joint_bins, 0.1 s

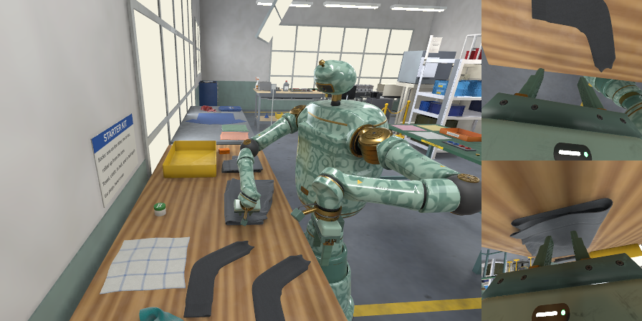R joints 71 1 -104 70 125 -140 54, 394 -93 854, -17 -61 -77, 96 -26 0, 35. L joints 66 84 -65 122 120 -107 51, 355 400 1020, -1 0 -100, -34 -94 1, 66. Torso joints 378. Base. Camera 775 879 1518, -32 -88 -36, -94 33 2

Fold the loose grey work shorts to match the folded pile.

126 127 128 126 126 129 126 81 128 128 128 128 128 128 128 154 128 128 128 128
